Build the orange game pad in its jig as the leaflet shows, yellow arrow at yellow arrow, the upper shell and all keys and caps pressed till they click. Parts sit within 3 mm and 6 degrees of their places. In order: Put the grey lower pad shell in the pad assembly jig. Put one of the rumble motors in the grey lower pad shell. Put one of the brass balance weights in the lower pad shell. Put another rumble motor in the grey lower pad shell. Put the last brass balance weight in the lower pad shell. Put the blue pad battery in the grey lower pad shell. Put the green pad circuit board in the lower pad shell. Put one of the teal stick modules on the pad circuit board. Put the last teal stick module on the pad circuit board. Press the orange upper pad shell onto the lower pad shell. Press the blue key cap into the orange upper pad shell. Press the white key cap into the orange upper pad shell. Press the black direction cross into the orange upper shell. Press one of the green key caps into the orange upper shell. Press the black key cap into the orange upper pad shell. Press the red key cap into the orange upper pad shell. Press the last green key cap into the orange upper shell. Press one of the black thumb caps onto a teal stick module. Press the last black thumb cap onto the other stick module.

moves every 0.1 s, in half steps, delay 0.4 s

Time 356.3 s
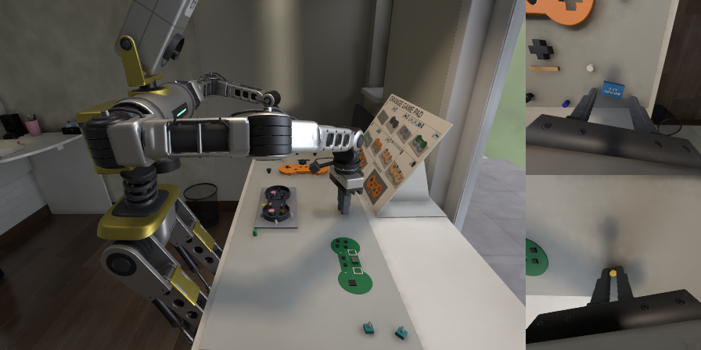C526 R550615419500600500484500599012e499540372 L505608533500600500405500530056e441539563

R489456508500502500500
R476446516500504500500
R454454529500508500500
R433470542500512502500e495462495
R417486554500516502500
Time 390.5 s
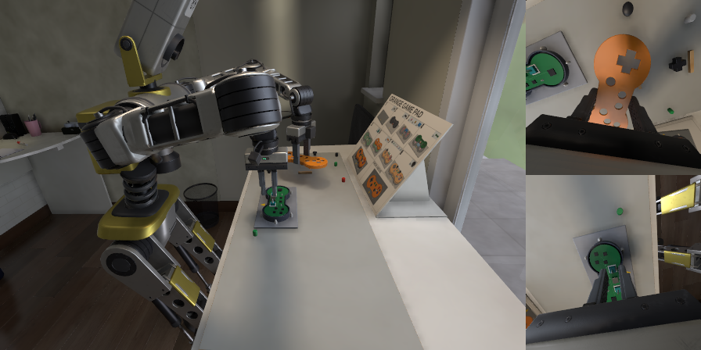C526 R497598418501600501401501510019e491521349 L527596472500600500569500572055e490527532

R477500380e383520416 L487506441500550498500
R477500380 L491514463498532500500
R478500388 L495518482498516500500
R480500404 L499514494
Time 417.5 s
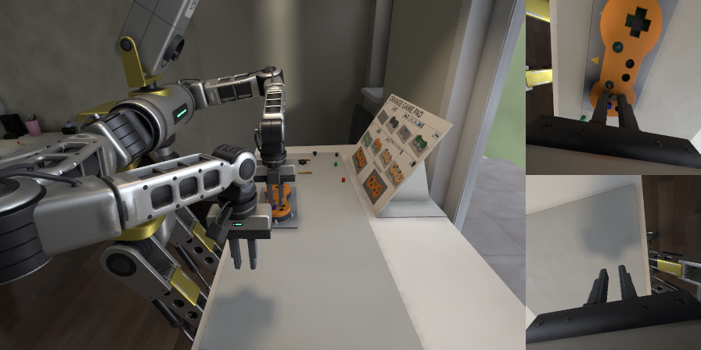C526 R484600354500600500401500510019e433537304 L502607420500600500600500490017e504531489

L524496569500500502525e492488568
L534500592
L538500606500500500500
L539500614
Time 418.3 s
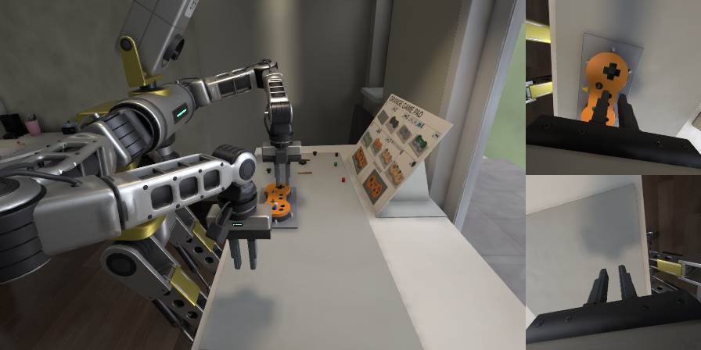C526 R484600354500600500401500510019e433537304 L509600441500600500600500490017e500526511

L541500615e449504564
L541502615
L541500613
L538500612
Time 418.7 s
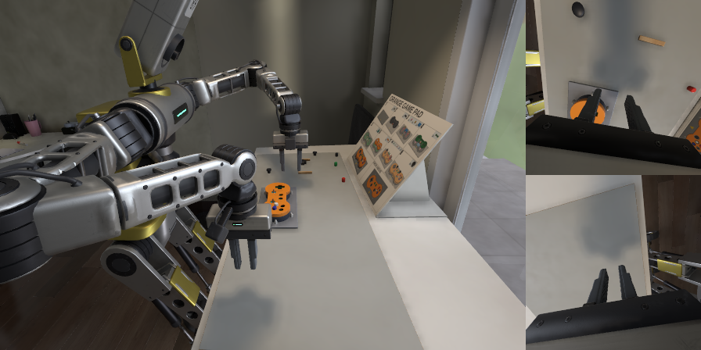C526 R484600354500600500401500510019e433537304 L518600467500600499600500490042e490528532

L534504598
L528510579
L520518556
L511528531
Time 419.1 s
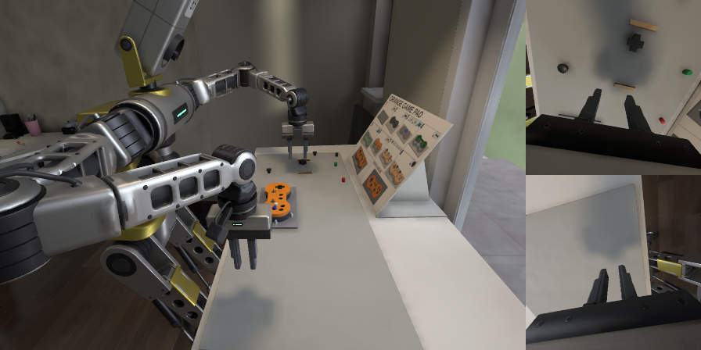C526 R484600354500600500401500510019e433537304 L527600492500600499600500490042e479530544

L504532514
L503524506
L502514502
hold
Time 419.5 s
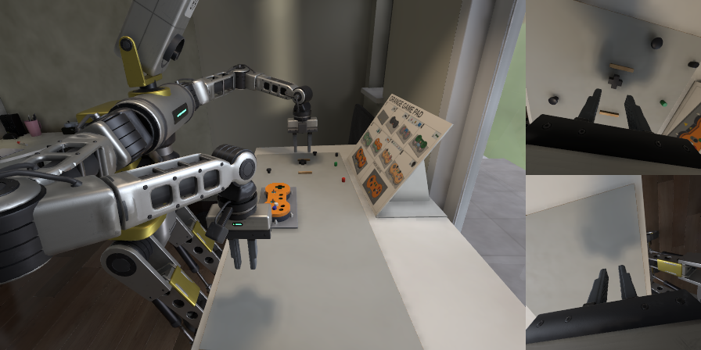C526 R484600354500600500401500510019e433537304 L533602510500600499600500490042e474532549

hold
hold
hold
hold
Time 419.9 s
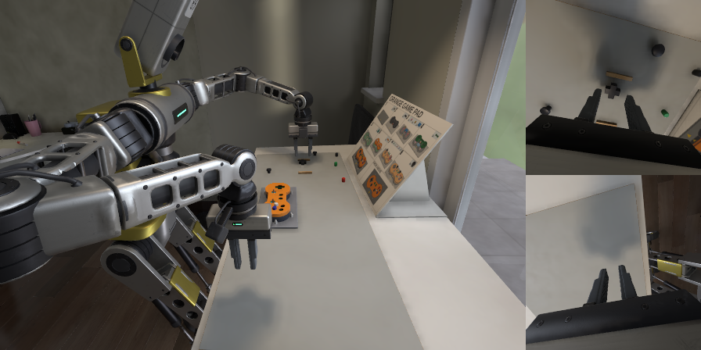C526 R484600354500600500401500510019e433537304 L534608512500600500600500490042e474534549

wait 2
R498500502500498500500 L494500503 B501500499
R494500503 L486500504 B504500496
R488500504 L481500507 B507500492
R486502504 L479500507500498500500 B510500490
R487500506500498500500 L479500507 B510500490
R491500505 L481500509500498500500e483492511 B508500492
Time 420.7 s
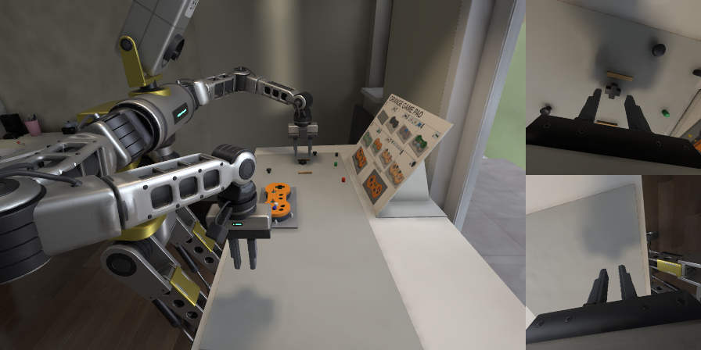C526 R484600354500600500400500509019e433537304 L533608512500600500599500490042e474534549

R497500507500498500500 L485500510e487492508 B504500496
R503500506 L489500510500498500500e489502508
R507500505500498500500 L494500511e493506505
R505500503500498500500 L495500507500498500500e494498503
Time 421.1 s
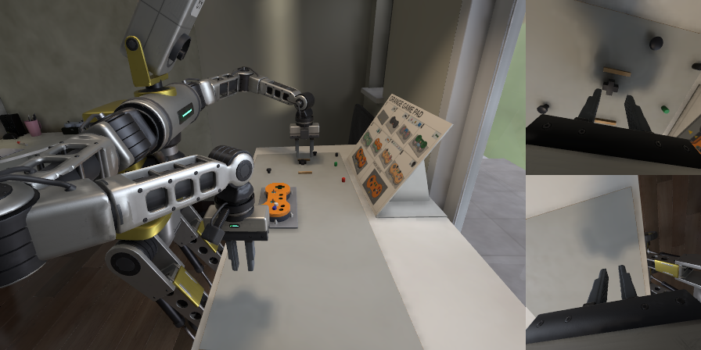C526 R483600353500600500401500511019e432538303 L535608510500600500599500488042e477535550

R502500502 L496500503e496500503
R502500502500498500500
hold
R500500500
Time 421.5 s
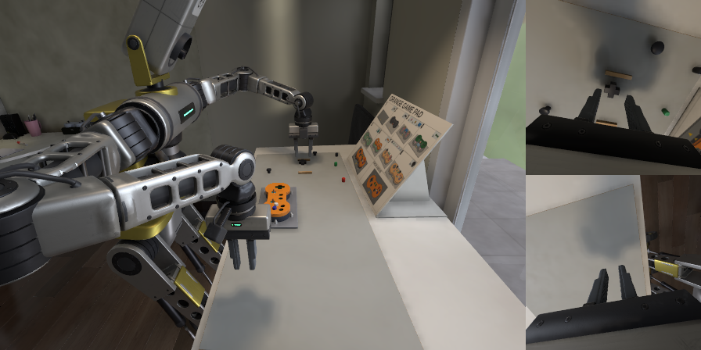C526 R484601354500600500401500510019e433537303 L534608512500600500599500489042e476534551

hold
hold
hold
L500506500
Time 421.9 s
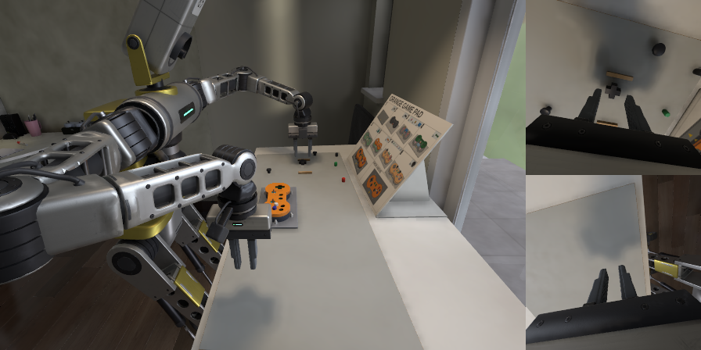C526 R484601354500600500400500509019e434536303 L534608512500600500599500489042e476534552

L500512498
L500520498
L500524500
L498520502
L498514500
L500508500
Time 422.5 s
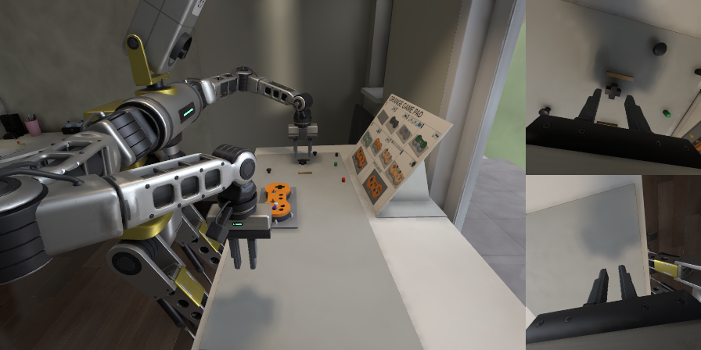C526 R484600354500600500400500509019e434536303 L534609512500600500599500489042e476535551

L500502500500500500460
L500500500500500500460
L500498500500500500463
hold
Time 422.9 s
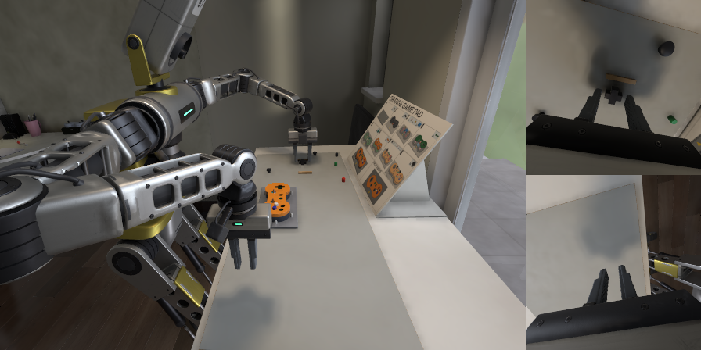C526 R484600354500600500400500509019e434536303 L533613512500600500599500489042e477536551

hold
L500488500
L500474498
L494450487
L488434471
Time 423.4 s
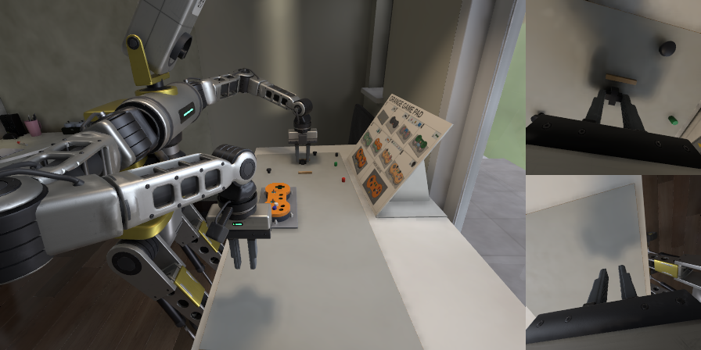C526 R484600354500600500400500510019e434536303 L533614512500600500599500489029e477536551

L478438449
L469454428
L462474406e533478475
L456490393e543476465
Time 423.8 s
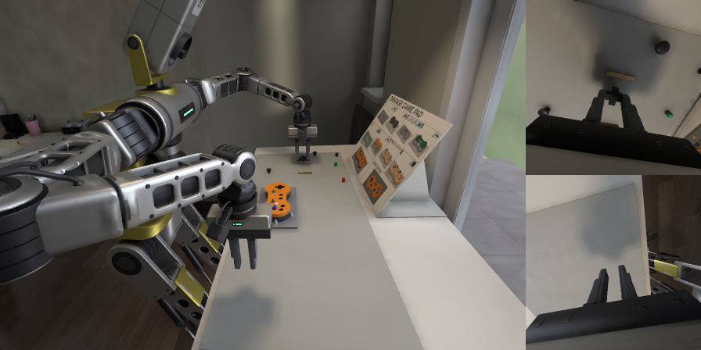C526 R484600354500600500400500510019e434536303 L533608511500600500599500489029e476534552

L451498388
L451500388
L451500388
L454500390498498500500
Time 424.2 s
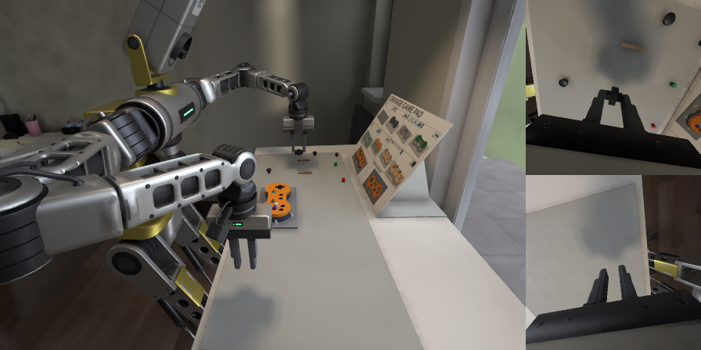C526 R484600354500600500400500509019e434536303 L527597495500600500599500489029e480530549

L457500397
L460502409e547486420
L470502432e533488437
L481504454
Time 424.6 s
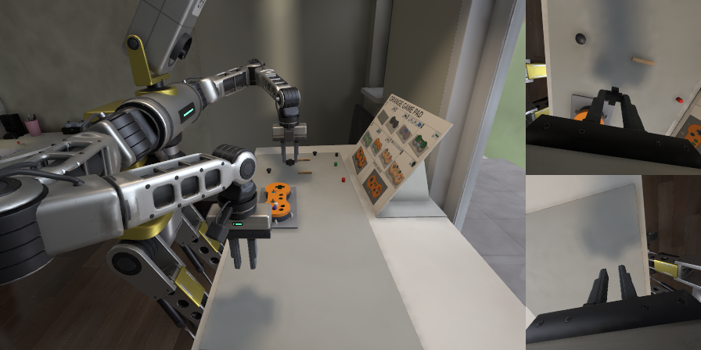C526 R484600354500600500400500509019e434536303 L516597471500600501599500489029e492527537

L491510477
L497516490
L500516498
L500512500
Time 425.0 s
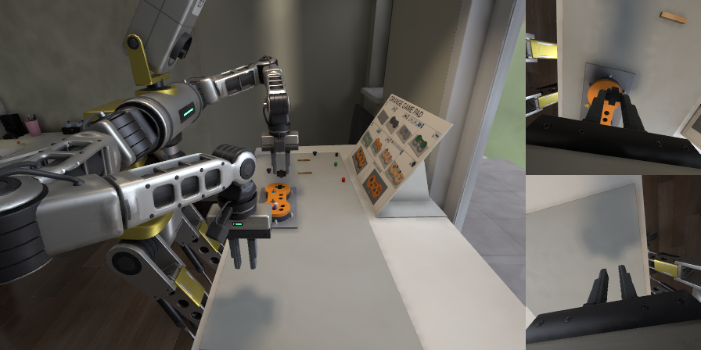C526 R484600354500600500400500509019e434536303 L508597451500600500600500490029e503525521

hold
hold
hold
hold
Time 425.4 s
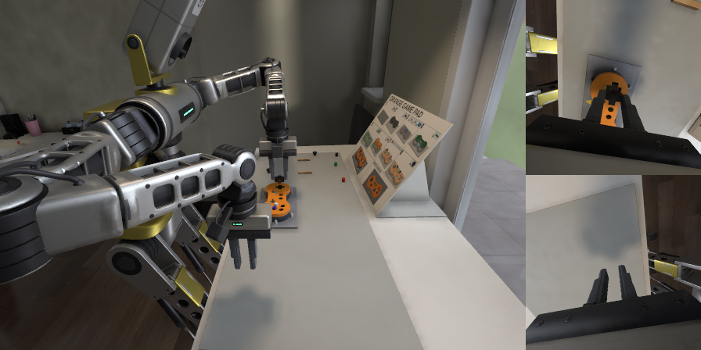C526 R484600354500600500400500509019e434536303 L506600448500600500600500490029e505526517

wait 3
L502504502
L502508502
L500514500
L498520500
L500522500
L500520500
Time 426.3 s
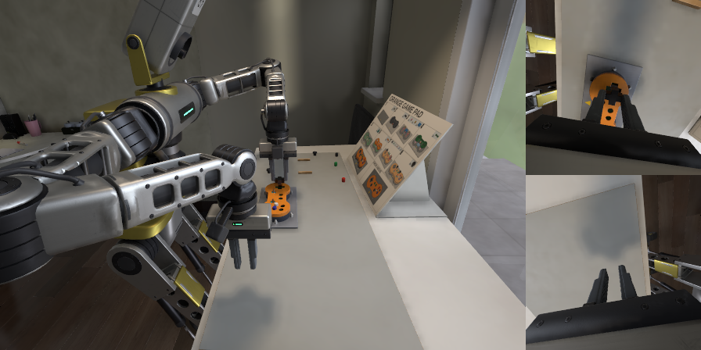C526 R484600354500600500400500510019e434536303 L507601448500600500600500490029e505527517

L500516500
L500516500
hold
hold
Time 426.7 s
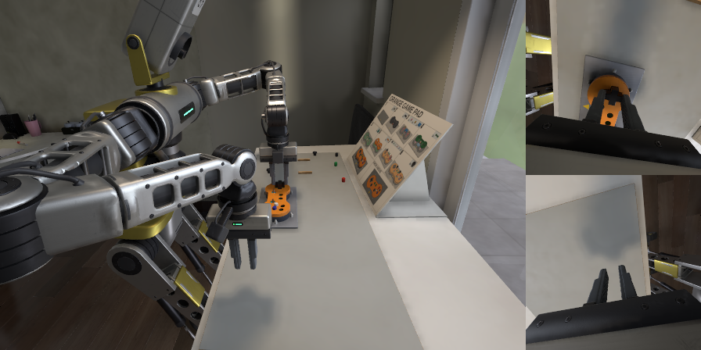C526 R484600354500600500400500510019e434536303 L507604448500600500600500490029e505529517

L500506500
L500510500
L500516500
L500522500
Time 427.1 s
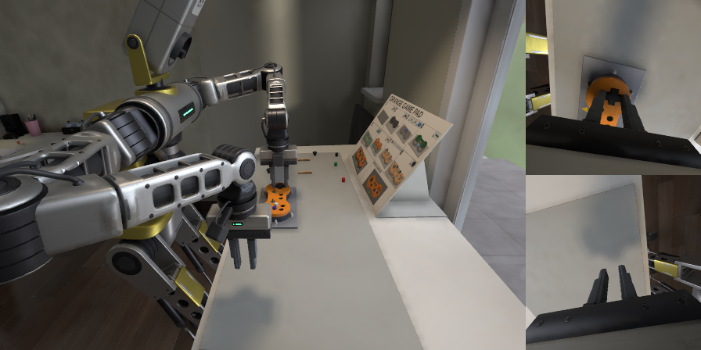C526 R484600354500600500400500509019e434536303 L507607448500600500600500490029e505530517

L500524500
L500524500
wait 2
L500520500
L500514500
L500508500
L500502500
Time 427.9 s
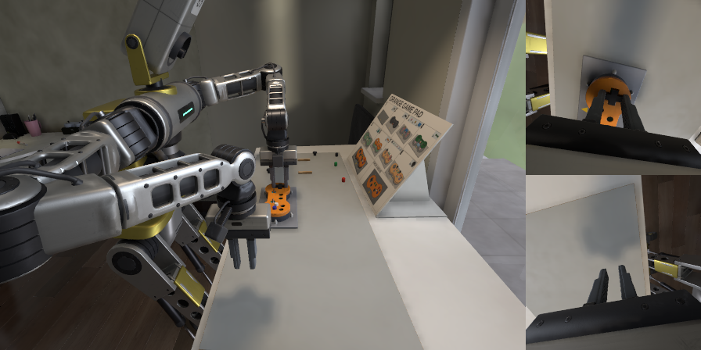C526 R484600354500600500400500509019e434536303 L507607448501600500600499490029e506530517

hold
hold
L500502500500498500510
L500502500500498500507
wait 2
